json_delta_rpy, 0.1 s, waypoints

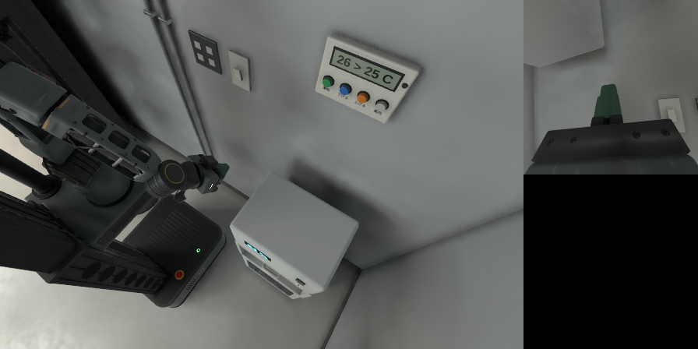R 270 -333 1064, 70 -17 -69, 22 98 -2, 0. Camera 51 -622 1701, 38 27 -89, 56 -83 -1

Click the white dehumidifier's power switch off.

{"arm": {"position": {"x": -35.6, "y": -32.9, "z": -21.1}, "rotation": {"roll": -0.3, "pitch": -1.1, "yaw": -2.5}}}
